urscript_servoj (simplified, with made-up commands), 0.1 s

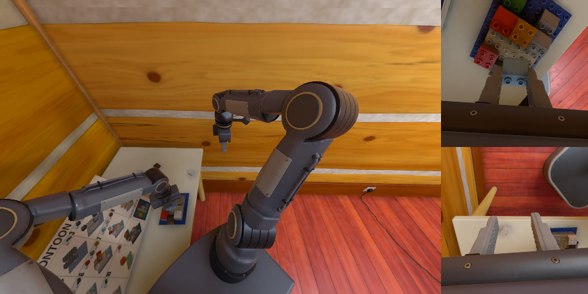R joints 40 3 22 104 -22 68 -61, 362 -380 1034, 0 0 -100, -78 63 0, 43. L joints -12 61 36 101 -60 58 -113, 377 -67 846, -1 0 -100, -29 -96 0, 30. Torso joints 511. Base. Camera 31 -56 1524, 50 -46 -73, -68 -74 0
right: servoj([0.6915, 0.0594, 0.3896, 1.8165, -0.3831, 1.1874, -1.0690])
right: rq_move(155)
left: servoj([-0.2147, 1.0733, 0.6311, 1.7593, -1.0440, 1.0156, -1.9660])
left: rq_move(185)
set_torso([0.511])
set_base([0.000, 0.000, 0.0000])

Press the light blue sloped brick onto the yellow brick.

left: servoj([-0.1869, 1.1495, 0.6754, 1.6619, -1.0965, 1.0725, -2.2753])
left: rq_move(255)
set_base([0.000, 0.000, -0.0003])
